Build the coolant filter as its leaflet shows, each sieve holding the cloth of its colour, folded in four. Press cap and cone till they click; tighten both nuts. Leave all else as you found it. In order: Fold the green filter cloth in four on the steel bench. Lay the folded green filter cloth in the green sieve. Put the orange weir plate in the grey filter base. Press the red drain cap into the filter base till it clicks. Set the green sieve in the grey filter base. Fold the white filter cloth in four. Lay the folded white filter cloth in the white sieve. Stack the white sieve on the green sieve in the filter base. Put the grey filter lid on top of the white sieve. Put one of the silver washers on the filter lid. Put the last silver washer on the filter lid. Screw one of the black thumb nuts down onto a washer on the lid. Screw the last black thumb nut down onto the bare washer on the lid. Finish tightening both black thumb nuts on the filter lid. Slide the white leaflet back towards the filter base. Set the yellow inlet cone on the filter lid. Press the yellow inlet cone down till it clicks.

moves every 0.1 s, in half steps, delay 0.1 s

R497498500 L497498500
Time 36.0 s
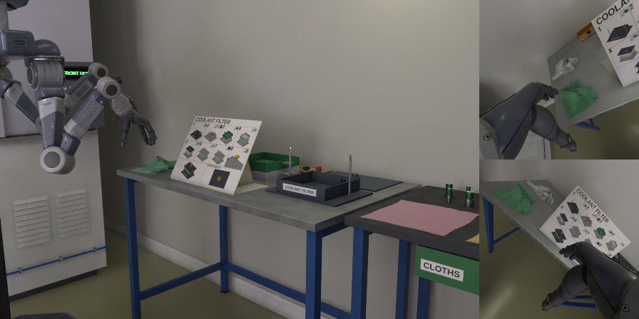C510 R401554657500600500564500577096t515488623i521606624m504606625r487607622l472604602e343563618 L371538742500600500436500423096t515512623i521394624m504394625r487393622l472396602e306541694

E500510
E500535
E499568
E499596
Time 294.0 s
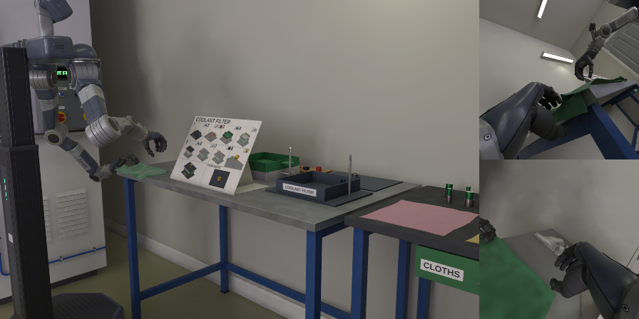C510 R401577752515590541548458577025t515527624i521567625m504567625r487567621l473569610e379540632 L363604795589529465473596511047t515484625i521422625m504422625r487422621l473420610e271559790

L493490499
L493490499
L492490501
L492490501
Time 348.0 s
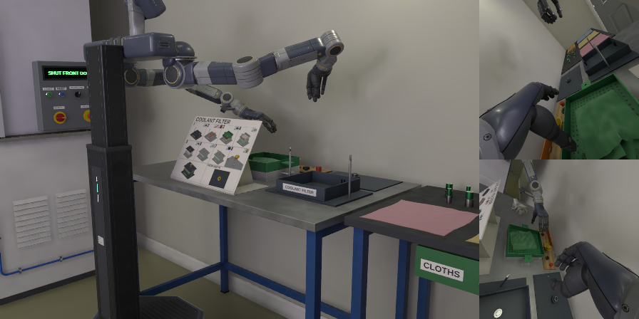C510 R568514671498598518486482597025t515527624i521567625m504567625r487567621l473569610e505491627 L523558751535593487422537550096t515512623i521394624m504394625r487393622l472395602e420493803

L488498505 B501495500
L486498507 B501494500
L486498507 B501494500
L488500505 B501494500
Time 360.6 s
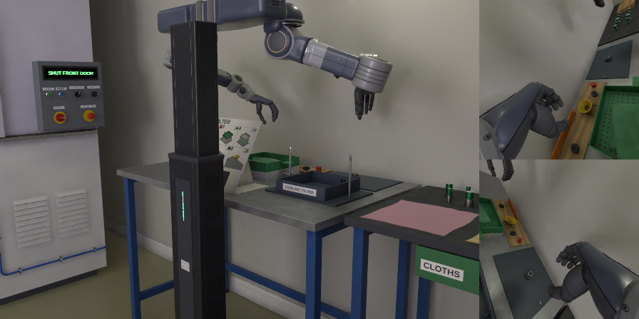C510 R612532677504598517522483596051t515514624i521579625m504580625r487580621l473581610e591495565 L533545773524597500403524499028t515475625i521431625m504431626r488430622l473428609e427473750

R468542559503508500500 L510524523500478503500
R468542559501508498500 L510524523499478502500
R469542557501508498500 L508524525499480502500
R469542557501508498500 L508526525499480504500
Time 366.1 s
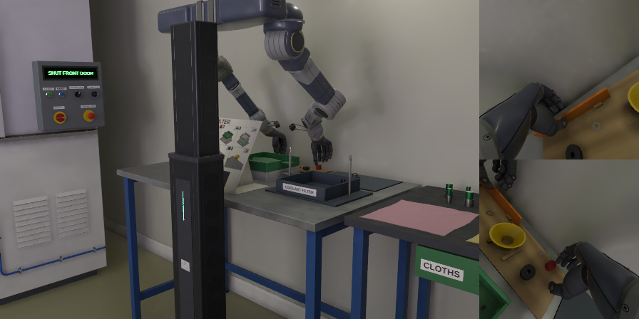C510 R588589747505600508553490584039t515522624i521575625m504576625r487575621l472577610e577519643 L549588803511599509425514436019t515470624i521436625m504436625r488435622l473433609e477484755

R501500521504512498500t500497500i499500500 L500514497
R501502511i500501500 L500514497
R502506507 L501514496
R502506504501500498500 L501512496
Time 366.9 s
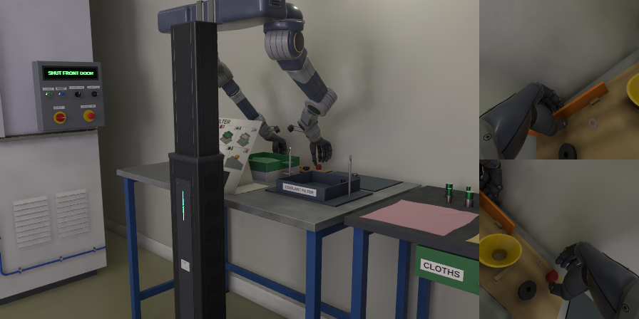C510 R588590753507599510558488580039t515520624i521574625m504574625r487575621l472577610e571516651 L549593803511599509424514436019t515470624i521436625m504436625r488435622l473433609e477491754

R501506496 Lt500496500i500503500m500504500r500505500l500505500
R501514496 Lt500495500i500504500m500505500
R499514494 Lt500495500i500504500r500505500l500505500
R498514496 Lt500495500i500505500m500505500r500506500l500506500
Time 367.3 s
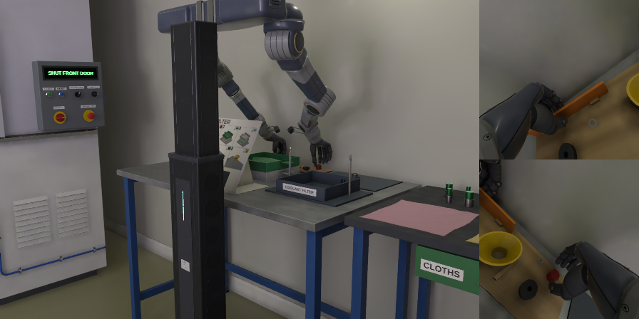C510 R589592753507599510558488580039t515520624i521574625m504574625r487575621l472577610e570516652 L549593803511599509424514436012t515467625i521439625m504440625r488440622l473438609e477490754

R500514497 Lt500495500i500505500m500505500r500505500l500506500
R501512496 Lt500495500i500505500m500505500r500506500l500506500
R499506494 Lt500499500i500505500m500505500r500506500l500505500
L500498497t500500499i500505500m500505500r500501499
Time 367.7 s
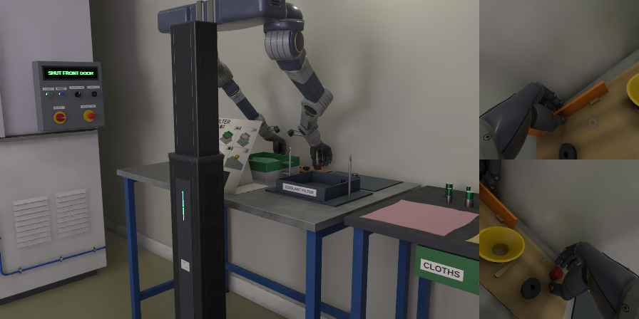C510 R589595753507599510558488580039t515520624i521574625m504574625r487575621l472577610e568517653 L549593803511599509424514436004t515464625i521444625m504445625r487445622l472444610e477490754

Lt501489497i500504499m500502499r500502499l500501499
Lt503470488i499511495m500505497r501504498l501502499
R500498497 Lt506456476i498518490m501508494r501505498l501502499
Lt507455472i498521488m501511493r501506497
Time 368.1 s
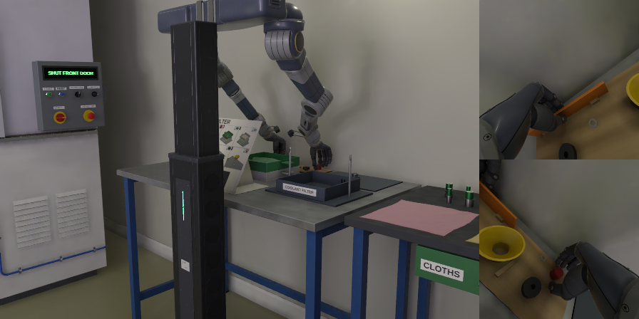C510 R589596753508599510558487580039t515520624i521574625m504574625r487575621l472577610e568517653 L549593803510599509424514436001t515462625i521447625m504446625r487446622l472446609e477491754

Rt500504500i500495500m500495500r500495500l500496500 Lt506456473i498522488m501512494r501507497
hold
Rt500504500i500495500 Lm500512494
Rt500504500i500495500m500495500r500495500l500496500
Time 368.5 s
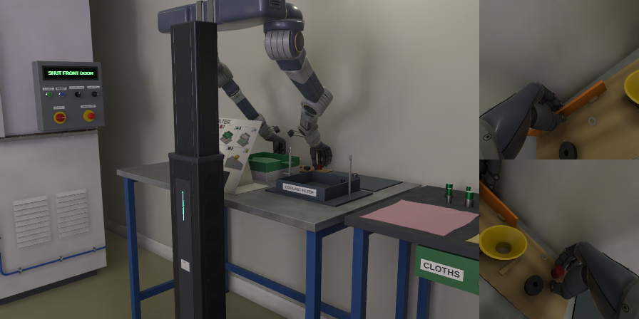C510 R589596753507599510558487580031t515524624i521569625m504569625r487570621l472573610e568517654 L549593803510599509424514436000t515461624i520446625m505446625r488447622l473447609e477491754

Ri500495500l500496500
Rt500504500i500495500m500495500r500495500l500495500
Rt500504500i500495500m500495500r500495500l500495500
Rt500504500i500495500m500495500r500495500l500494500
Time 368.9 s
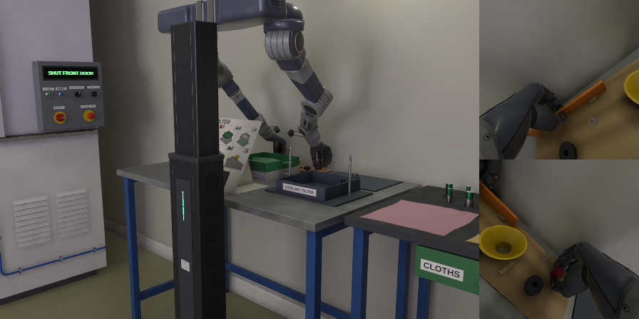C510 R589596753508599510558487580023t515527624i521564625m504565625r487566621l472569610e568517654 L549593803510599509424514437000t515461624i520446625m504446625r488447622l472447609e477491754

Rt500499500i500495500m500495500r500495500l500494500
Rt500511497i500495498m500498499r500495500l500494500
Rt502528490i499487495m500494497
Rt505543479i499480491m500491495
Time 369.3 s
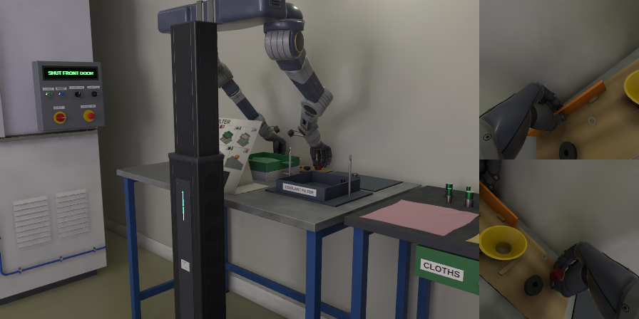C510 R589596753508599510558487580019t515528624i521561625m504562626r487559621l472561610e568517654 L549593803510599509424514437000t515461624i520446625m504446625r488447622l472447609e477491754

Rt505541479i499478490m500488494
Rt504533485i499480492r500498500l500498500
Rt503525489i496483493m501485494
Rt503519492i495490496m503478491
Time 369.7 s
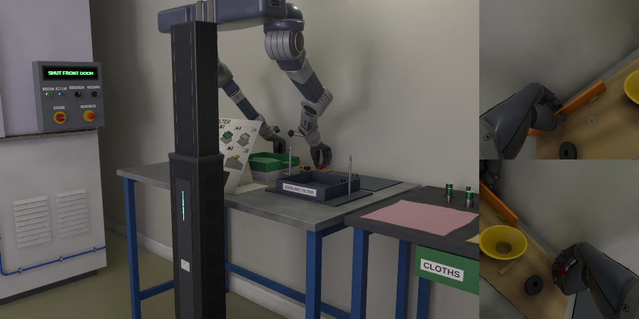C510 R589596753508599510558487580007t514539621i523554623m502570627r487557621l472559610e568517654 L549593803510599509424514436000t515461624i520446625m504446625r488447622l472447609e477491754

Rt504519492i497492497m503474489r500498500l500498500
Rt502517493i499493498m502476490 L500496497
R499494494 L500492497
R499490494 L500488497
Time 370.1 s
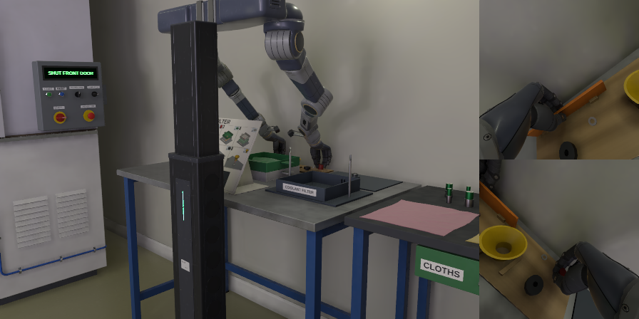C510 R589595753508599510558487580004t516540621i521549622m503568627r487556622l472557610e568517654 L549593803510599509424514436000t515461624i520446625m504446625r488447622l472447609e477491754

R498488496t502520492i500494497m502476490r500499500l500499500 L500486497
R498486496 L500486497
R498486496e507490503 L500486497
R498488496e507490503 L498486496
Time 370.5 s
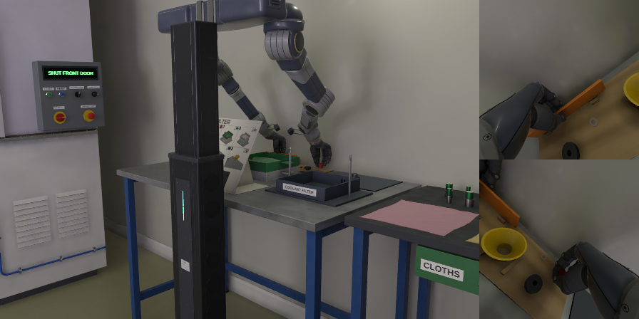C510 R589593753508599510558487580004t517539622i521549622m503567627r487555622l472556610e569517652 L549591803511599509424514436000t516460624i520445625m504447625r488448621l473448609e477488754

R501488496t500521492i499493497m502475489r500499500l501499500e504496501 L498488496t505459475i499526487
R498486496 L498486496
R498480493 L498480493
R498474490t499522491i498491496m505474488r500499501l500498500 L497474495
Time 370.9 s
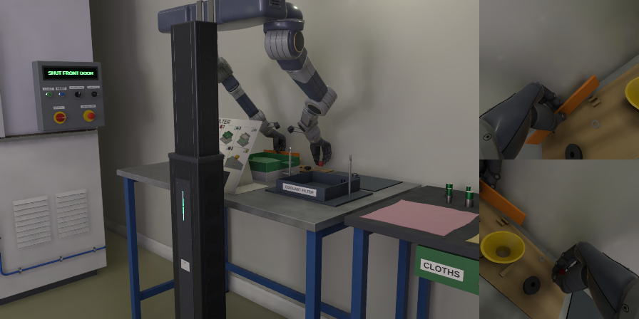C510 R588590753507599510558487580003t518539623i522549623m500565627r487553621l473555610e572516651 L549588803511599509424514436000t517459624i521444626m504447625r488450621l473448608e476484755

R497474487 L495474493
R497474487t498522490m507474487 L495474493
R496474489t498524489i499489495m507474486l500499500 L493474492t503460476i498527486
R497474485t498525488m507473486 L492470491
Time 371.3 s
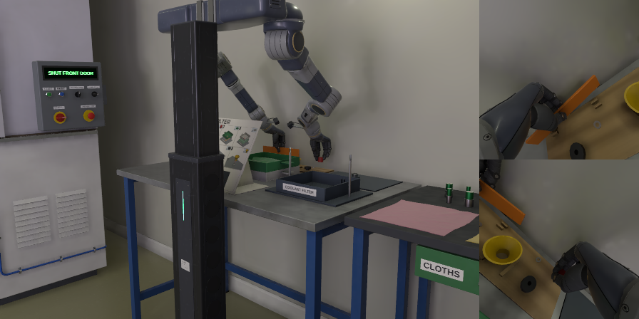C510 R588584751508599510558487580003t517539623i520549623m499564627r487551622l473553610e575516647 L548582802511599509424514436000t517459624i521444626m504447625r488450621l473448608e475478757

R494468469 L487464484
R491462457t499524489i501492496m502475487r501497499 L482456481
R491460451t500528487i501491495m500478488r502491496 L479452478
R489462450t507533482i501485492m500497500e523506459 L478452477
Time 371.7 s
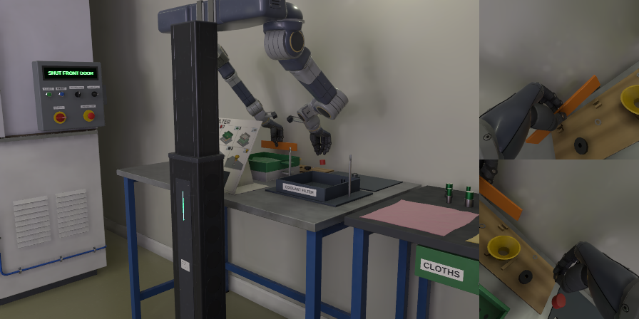C510 R586577743508599510558487580000t513541622i520549623m506548620r487550622l472553610e580519638 L544574799511599509424514436000t517459624i521444626m504447625r488450621l473448608e471468758

R489462453t502496502i501506502m498508505r500501500 L478454477
R492468460t501501502i502502502m497504504 L482460481
R495482475i501500502m498501503r500504502 L489476488
Rt501503501m499497501
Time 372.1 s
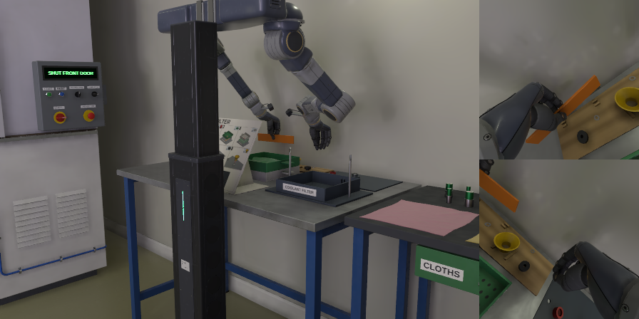C510 R584570735508599510558487580000t514541624i521552625m504553625r487551622l472553610e582521631 L540566795511599509425514436000t517459624i521444626m504447625r488450621l473448608e467459757

Rt503517493i499492496m500495498 Lt502460476
Rt505534483i499482491m501491495
Rt506538478i498479489m501490494
Rt505528485i499482492m501493496
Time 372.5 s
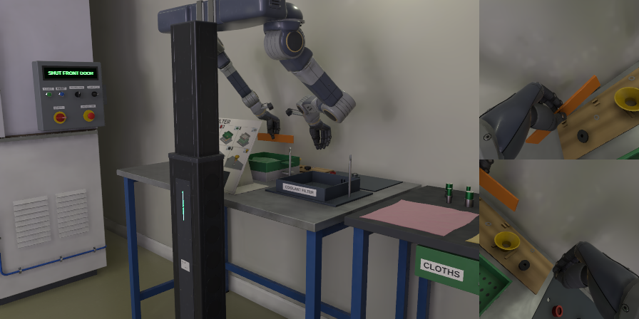C510 R585571735508599510558488580000t513546623i520552625m504550625r488551622l472553610e583521631 L541566795510599509424514436000t517460624i521444626m504447625r488450621l473448608e467459757

R502496491t504517491i500487495m500495498 L502496491500502500500
R520492472500494500500t502508496i499492497m500498499 L512494469500510500500
R540488450501490498500t501499499i499497499m499500500 L524492445500520500500
R549484439503488500500t500498500i500498500e523500431 L530490434500526500500
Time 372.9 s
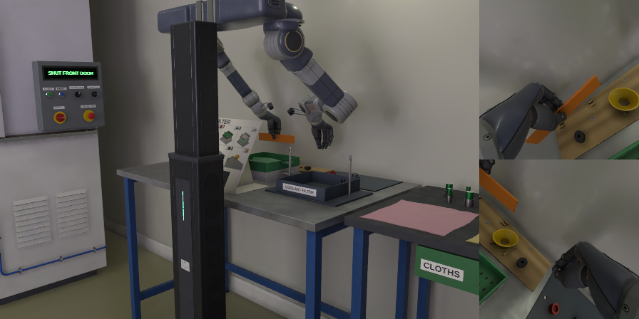C510 R588570732508599510556487582000t514547622i522553626m503551625r488551622l472553610e583521628 L542566791511599508421514440000t517460624i521444626m504447625r488450621l473448608e467459757

R550482438503486500500e523494431 L533488431500526500500t501460476i497528485
R551482441502488501500e520490434 L531490433501526498500
R548484441502488501500m501500500e520486437 L530492434500526500500
R548484441501488498500 L527492435500526500500
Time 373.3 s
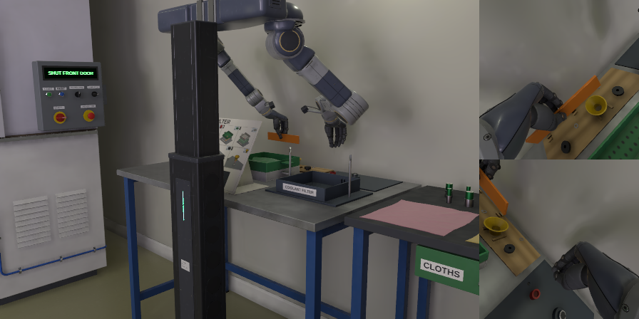C510 R599566719507599513548486587000t514544623i522552626m503551625r488551622l472553610e588521612 L549564777513599506411514457000t517460624i522444626m504447625r488450621l473448608e467459757

R548484441501488498500 L530490434500526500500
R548484441500486500500m500499500 L529490433500526500500
R548482441500486500500t501502499 L530490434498526499500
R548482441502488501500e520458447 L530490434498526499500
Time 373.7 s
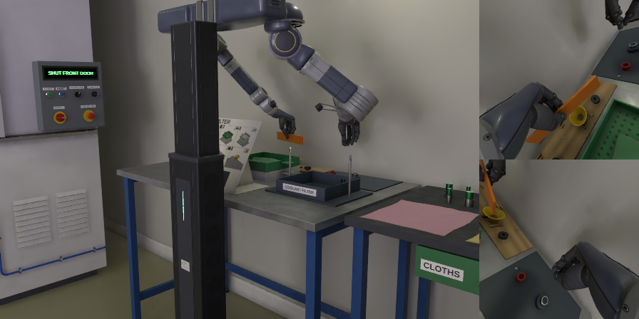C510 R611562705506599514538484591000t514543623i522552626m504551625r488551622l472553610e592515595 L557562761514599503403514478000t517460624i522444626m504447625r488450621l473448608e471458757

R548484441502488501500i499498499e519454448 L529492433500526500500
R549484442501488498500e515456453 L530492434500526500500
R549484442501488498500 L529490436498524499500t500460477r500503499
R548482441502488501500 L529490436498524499500
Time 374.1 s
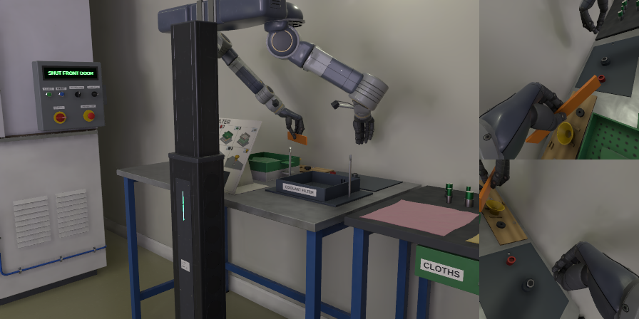C510 R620559694505599516530483594000t514543623i522552626m504550625r488551622l472553610e594508586 L563560748514599501401514495000t517460624i522444626m504447625r488449621l473448608e475458756

R544484443502486501500 L527492435500526500500
R531492446500486500500 L526496433500526500500r501505498
R519500445500488500500 L524500429500524500500
R511504445500488500500 L522502428500522500500
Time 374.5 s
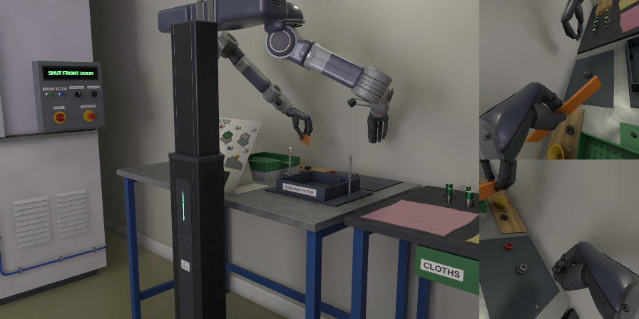C510 R629557681504598517521483596000t514543623i522552626m504550625r488551622l472553610e594503577 L570559733514599498402514514000t516460624i522445626m504447625r488449621l473448608e482458755

R510504446503486500500e482508475 L521502427500522500500
R510504446503486500500 L521502430498522499500
R512504448500488500500 L521502430498524499500
R510504449500488500500 L521502430500524500500
